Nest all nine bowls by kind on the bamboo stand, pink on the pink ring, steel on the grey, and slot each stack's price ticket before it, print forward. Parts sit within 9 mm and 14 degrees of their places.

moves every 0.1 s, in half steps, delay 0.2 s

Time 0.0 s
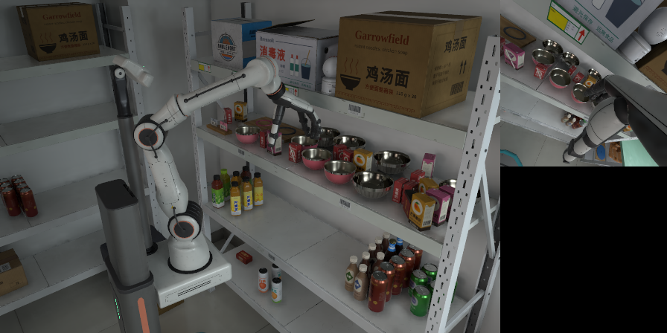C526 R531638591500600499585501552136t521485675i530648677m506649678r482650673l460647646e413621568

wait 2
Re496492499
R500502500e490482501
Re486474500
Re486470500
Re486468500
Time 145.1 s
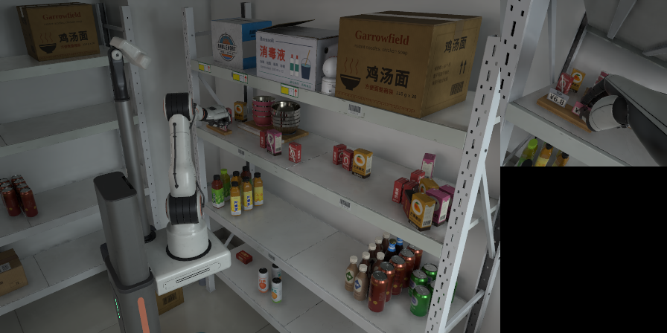C526 R453687755518587546566454560000t526579668i531597680m506593678r486557594l469555584e431611604

R499486497t500500499m500501500
R499476497t500499499
R502472497t500498499
R501476498t500500498m501500499
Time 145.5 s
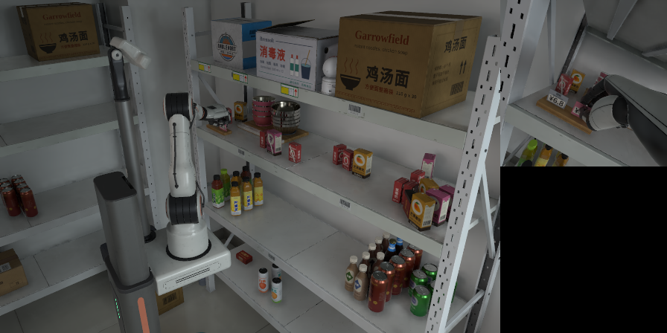C526 R453684755518587546566454560000t526578668i531596680m506594678r486557594l469555584e431611603

R501484498t500502498m501499499
R499490497t500505498m501497499
hold
hold
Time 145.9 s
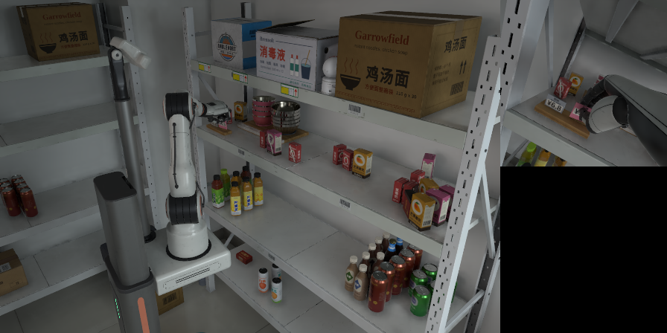C526 R453681755518587546566454560000t526577667i531594680m506594678r486557594l469555584e431611602

Rt501504499m499499500
R501496498t501506499m498499501
R504482498
R509466497501500498500t502507498m499497500
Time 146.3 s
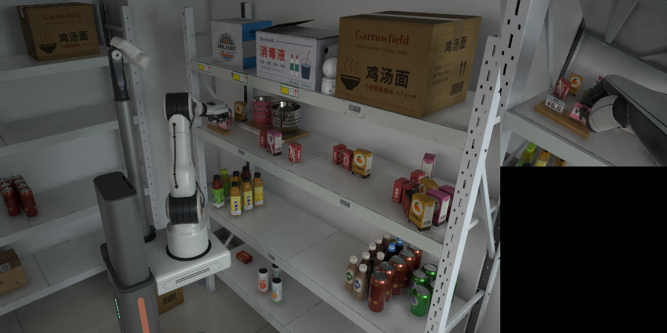C526 R453681755518587546566454560000t526578668i531595680m506595678r486557594l469555584e431611602

R519452496501502496500t501505498m500495498
R530450498502504494500m501495498
R550456500502506489500
R568468502500508486500
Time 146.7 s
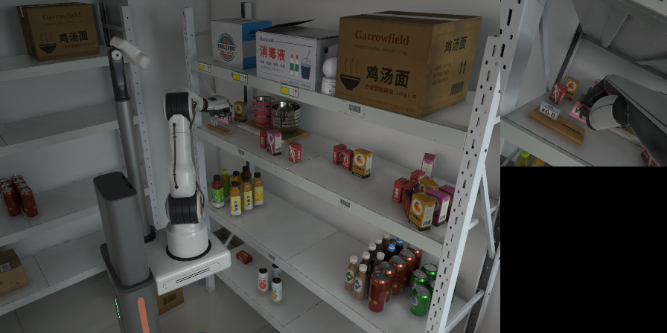C526 R457672755521586546565452559000t526579668i531596680m505594679r486557594l469555584e432610601

R582484504498510484500
R588500505497510486500
R578518506498510489500
R563530506499508490500
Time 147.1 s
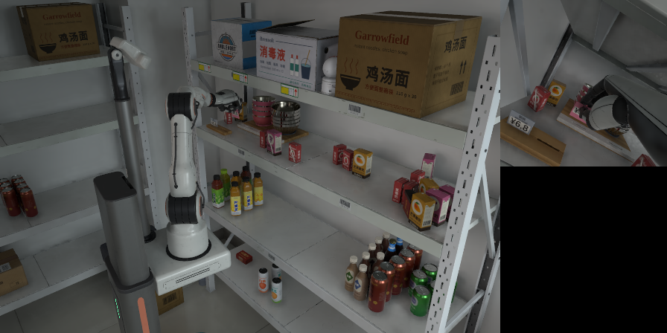C526 R474668756533584543564447556000t526579668i531597680m505594679r486557594l469555584e435611604

R543538504500506493500
R528540502498504496500
R514534500
R507522500
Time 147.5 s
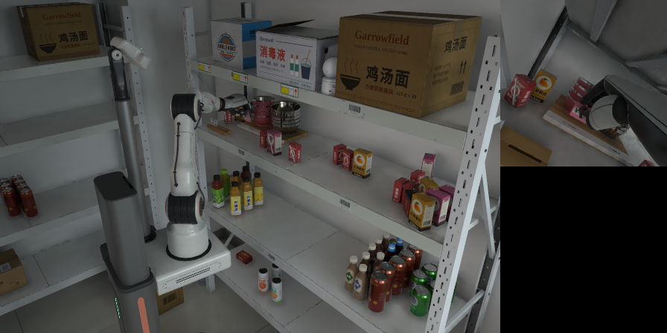C526 R485676757538583540564445554000t526579668i531597680m505594679r486557594l469555584e437614609

R502510497
hold
R499498497
hold
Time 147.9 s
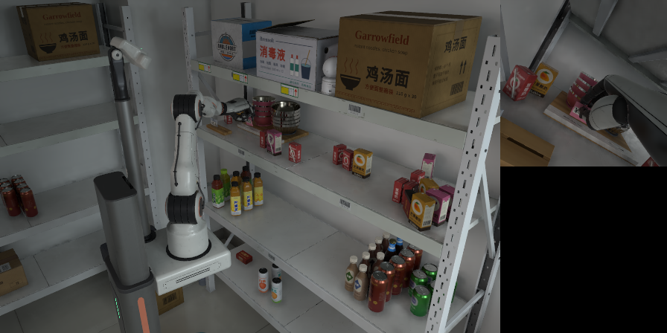C526 R486680758539583540564445554000t526579668i531597680m505594679r486557594l469555584e437615611

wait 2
R501502496495500497500
R501508496492500494500
R499510497492500494500
R499506497491500496500
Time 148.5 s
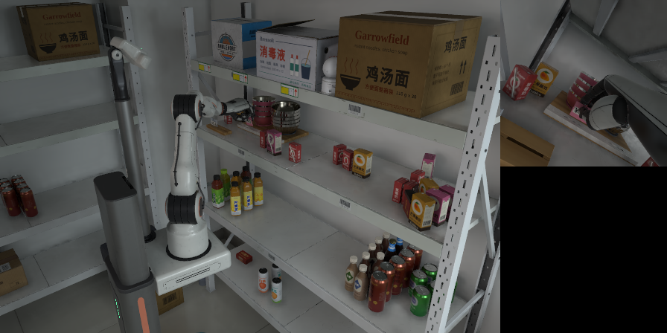C526 R487680757540583538563445555000t526579668i531597680m505594679r486557594l469555584e437615612

R499502497
R499500497498500499500
hold
hold
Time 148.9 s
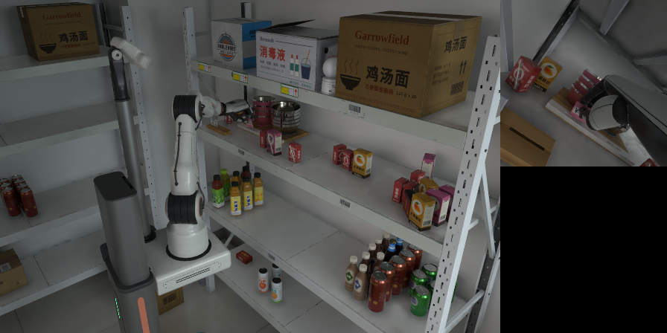C526 R487682757542584533561446558000t526579668i531597680m505594679r486557594l469555584e437616613

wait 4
R499500497
hold
R498500499
R497500501
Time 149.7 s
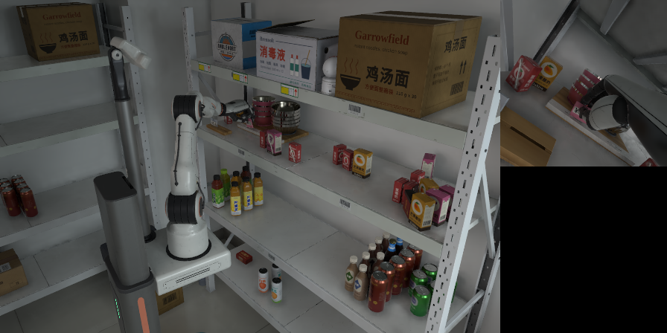C526 R487683757542584533561446558000t526579668i531597680m505594679r486557594l469555584e437616613

R498500503
R498500503
R498500503
R498500503
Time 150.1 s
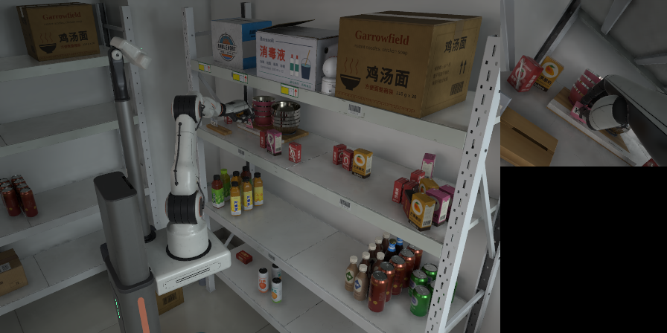C526 R486683759542584533561446558000t526579668i531597680m505594679r486557594l469555584e437617614

R498500503
R497500505
R498500506
R499498504
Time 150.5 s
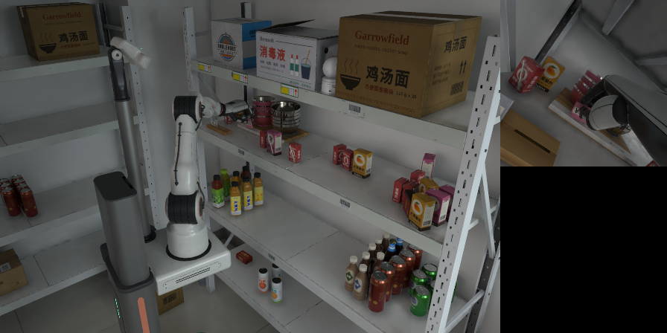C526 R486683760542584533561446558000t526579668i531596680m505594679r486557594l469555584e437618615

hold
hold
R499498497
hold
hold
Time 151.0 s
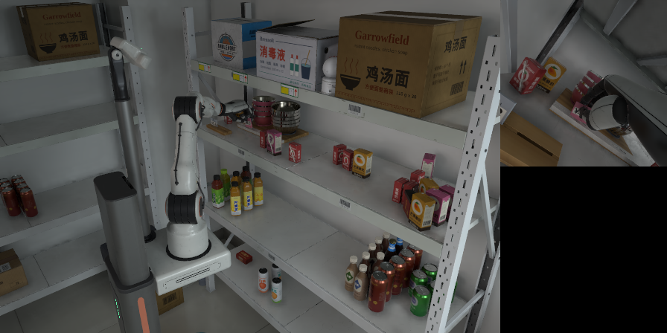C526 R486683761542584533561446558000t526579668i531596680m505594679r486557594l469555584e437618616

R497496501496500499500
R495496504493500500500
R497498501498500506500
R502502494506500513500
R506506492509498516500
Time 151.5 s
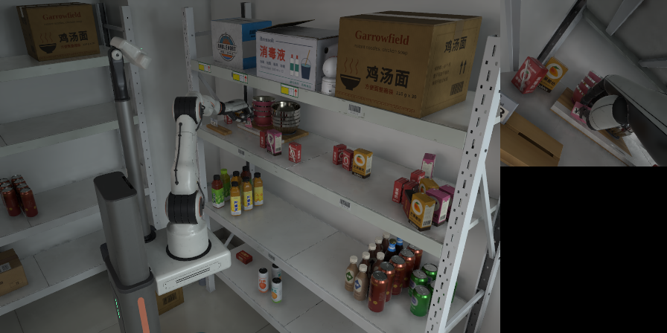C526 R485683761541586531562449559000t526579668i531596680m505594679r486557594l469555584e437619617

R507510493510498514500t500500498m501499499
R507510493509500511500t500499498m501498498
R504510493507500507500t500499498m501497498
R502508494t501501498m500496498
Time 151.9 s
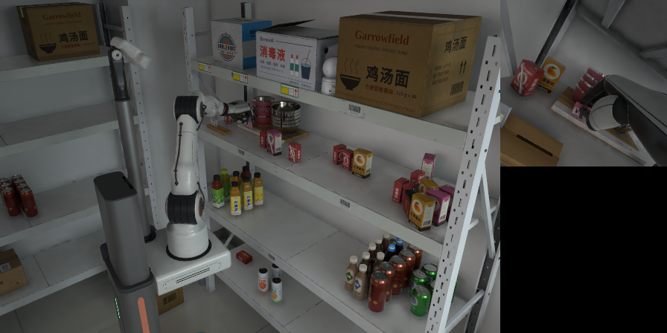C526 R486686761532587537567452557000t526578667i531595680m506595678r486557594l469555584e438617614

R502508494502500501500t501503498m500495499
Rt501505499
hold
hold
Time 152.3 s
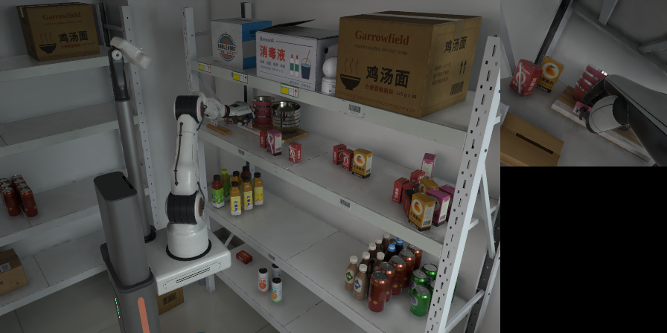C526 R487687760531587539567451555000t526578666i531595680m506594678r486557594l469555584e438617614

Rt500501500m500499500
Ri500498500
Rt500499500i500500499m500500499
R498496499t500499500i500501500m500501500
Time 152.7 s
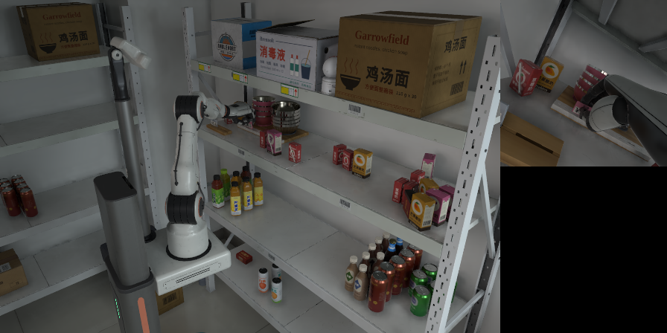C526 R486687760531587539567451555000t526579667i531596680m506595679r486557594l469555584e438617614

R499482497t500498500i500501500m500501500
R498460496t500497500i500502500m500502500
R487440494498500499500t500493501i499504499m500504499
R473432494497498498500t498476507i501502499m501505500
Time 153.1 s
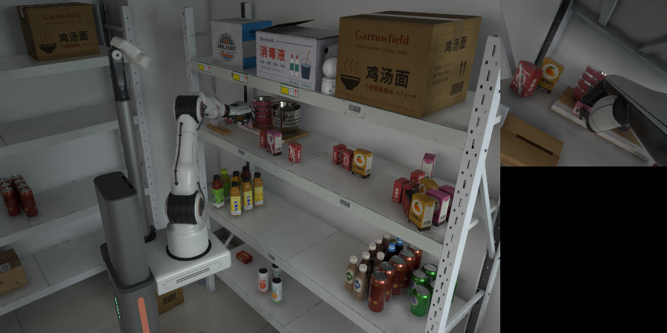C526 R486683760531587539567451556000t526577667i531597680m506597678r486557594l469555584e438616613

R452432500493498496500t497472508i502498499m502503500
R432442505488498492500t496475507i502495499m502499500
R412460516483496489500t497484503m502497500
R399472522480494487500t499491502m501496500
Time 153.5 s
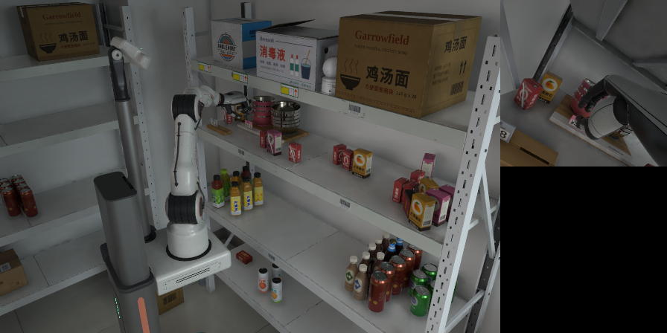C526 R477670761533588535565452559029t523549675i533597679m508601678r486557594l469555584e435615611

R394486526478494486500i501499500m501496500
R394496526478494486500t500497501m500496500
R403512527479494488500i500499500
R418524522481494489500
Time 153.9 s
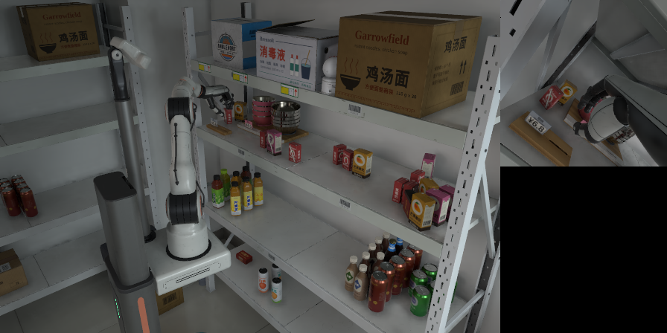C526 R455666766541588523558456569034t522540677i534595678m509596678r486557594l469555584e427622621

R441538516487494491500
R460544510492496494500
R481540504495498497500
R493530500
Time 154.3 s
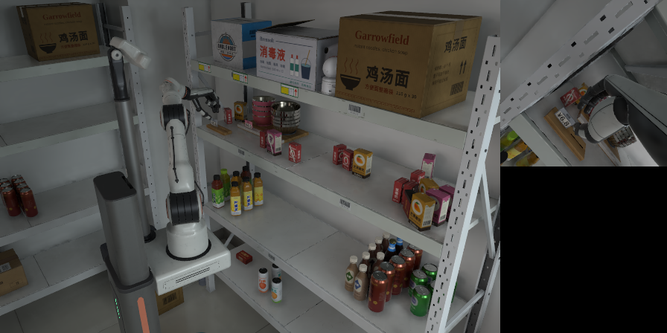C526 R441674769547587514552460575034t521539677i533594678m509594678r486557594l469555584e420631630

R498516499
hold
hold
hold
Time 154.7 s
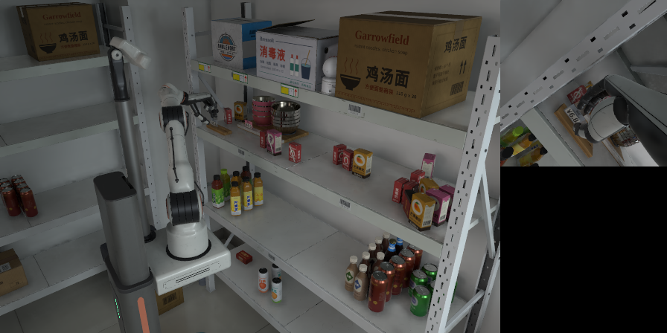C526 R440678770547587513552461576034t521539677i533594678m509594678r486557594l469555584e420632631

hold
Rt499509499i498504499m498504499
Rt500517496
Rt501517496i498504500m498504499
Rt502515496i498507500m499505500
Rt502512497m499506500
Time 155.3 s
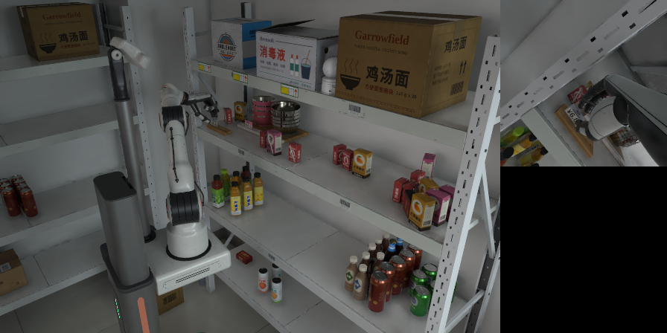C526 R440679770547587513552461576023t522554674i531598677m507598677r486557594l469555584e420632631

Rt502511497i499506500m499506500
Rt502510497i500507500m500506500
Rt502510497m500506501
Rt502510497
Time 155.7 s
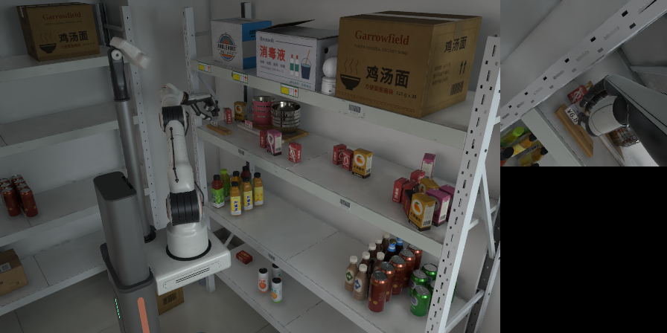C526 R440679770547587513552461576017t524568670i530606678m506605677r486557594l469555584e420632631

Rt502509497
Rt501506498
hold
hold
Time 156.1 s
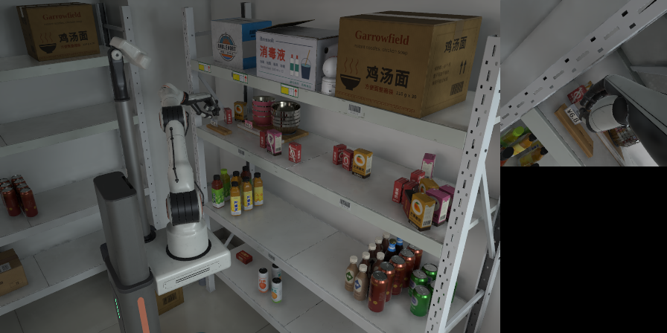C526 R440679770547587513552461576009t526579667i530610678m506609678r486557594l469555584e420632631

R501502496500504500500
R501506496500506500500
R499508497
R499508497500502500500
R501508496
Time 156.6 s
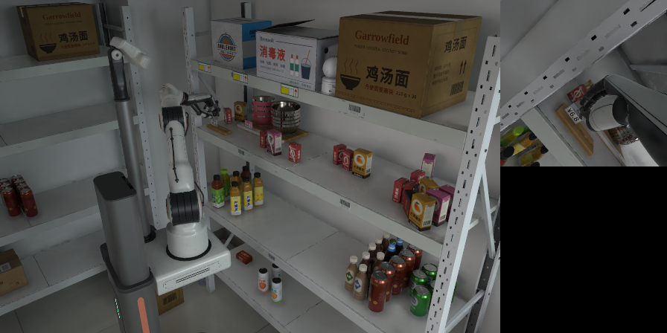C526 R440680770547587512554461575008t527580666i530610678m506609678r486557594l469555584e419633632

R499510497
R499508497
R501510496
R501510496
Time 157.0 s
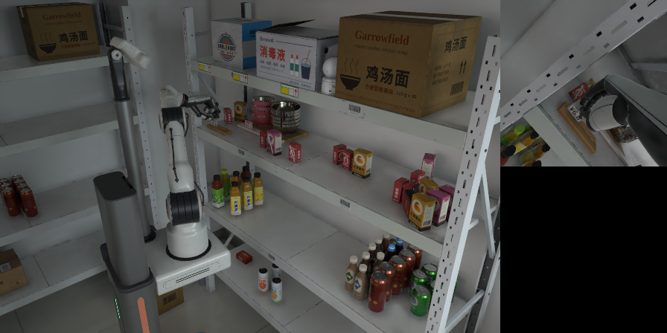C526 R440682770547587512554461574008t527580666i530610678m506609678r486557594l469555584e419633632

R501508498
R501508498
R503510499
R503508499
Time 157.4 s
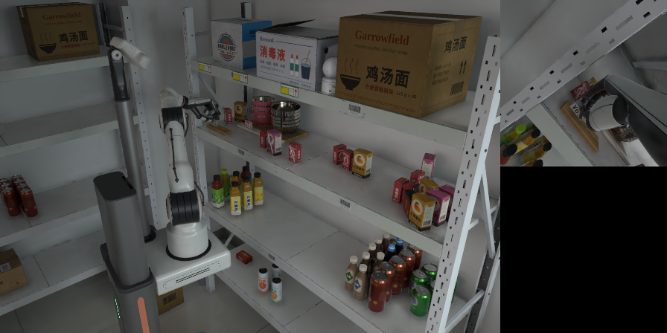C526 R440684770547587512554461574008t527580666i530610678m506609678r486557594l469555584e419633633

R504502501
R506500499
R504498498
hold
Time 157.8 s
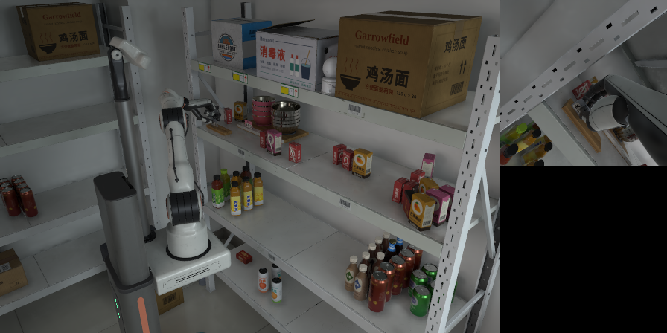C526 R440686770547587512554461574008t527580666i530610678m506609678r486557594l469555584e419634633

hold
hold
Ri500496501m500495501
Ri502496501m499496501
Rm499496501
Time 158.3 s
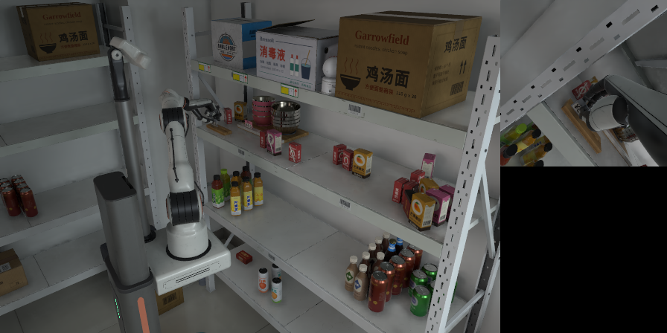C526 R441686770547587512554461574008t527580666i530609678m506609678r486557594l469555584e419634633

Ri502496501m500495500
Rm500494500
Ri500496501m500494500
Ri500496500m500494499
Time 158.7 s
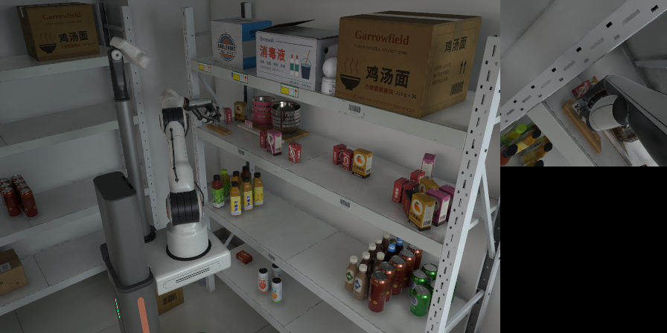C526 R441686770547587512554461574002t527580666i532604679m505603679r486557594l469555584e419634633

Ri500496501m501494499
Ri500496500
Ri499496500m500496499
Ri499495500m500495499
